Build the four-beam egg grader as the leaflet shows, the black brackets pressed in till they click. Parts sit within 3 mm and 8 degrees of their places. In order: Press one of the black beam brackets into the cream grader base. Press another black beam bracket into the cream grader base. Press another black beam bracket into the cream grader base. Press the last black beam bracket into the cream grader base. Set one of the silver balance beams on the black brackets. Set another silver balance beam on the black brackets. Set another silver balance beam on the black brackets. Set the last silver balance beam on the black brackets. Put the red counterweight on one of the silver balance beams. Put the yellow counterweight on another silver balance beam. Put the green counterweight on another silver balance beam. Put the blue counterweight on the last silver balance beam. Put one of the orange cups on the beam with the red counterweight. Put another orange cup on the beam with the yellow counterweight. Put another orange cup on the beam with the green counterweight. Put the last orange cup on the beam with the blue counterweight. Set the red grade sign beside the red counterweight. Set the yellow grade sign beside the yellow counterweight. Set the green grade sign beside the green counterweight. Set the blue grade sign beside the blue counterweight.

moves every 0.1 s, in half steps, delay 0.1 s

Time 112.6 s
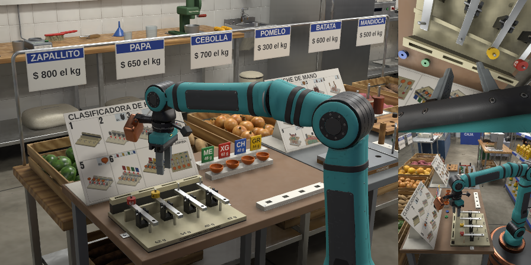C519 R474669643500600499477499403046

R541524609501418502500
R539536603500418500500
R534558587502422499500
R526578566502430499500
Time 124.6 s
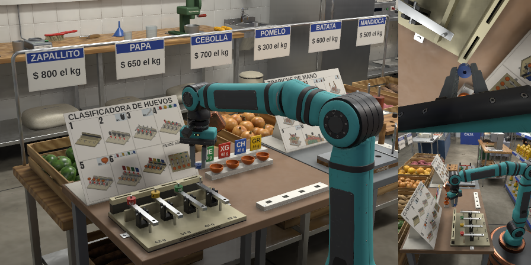C519 R498673657500600500400500509024

R507496423498460501500
R506500452498480501500
R504502476
hold
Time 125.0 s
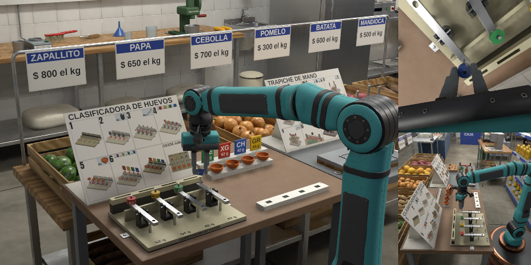C519 R499673644500600500401500485024

hold
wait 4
R502504499
R502510499
R502514499
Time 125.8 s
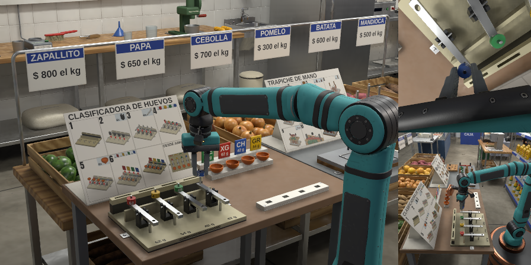C519 R499674644500600500401500485024

R502516499
R502514499
R502516499
R502514499
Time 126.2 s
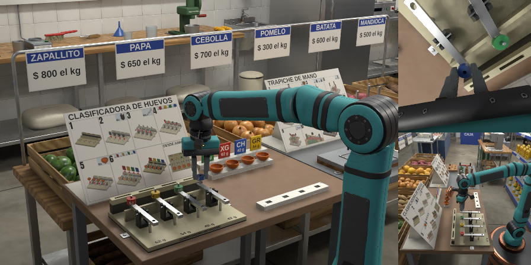C519 R499677644500600500401500485024

R502516499
R502514499
R502514499
hold
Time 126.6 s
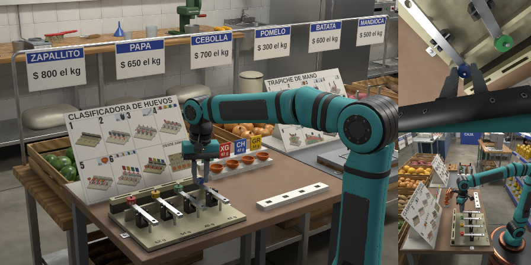C519 R499680644500600500401500485024

hold
R502498499
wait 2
R502498499500500500538
hold
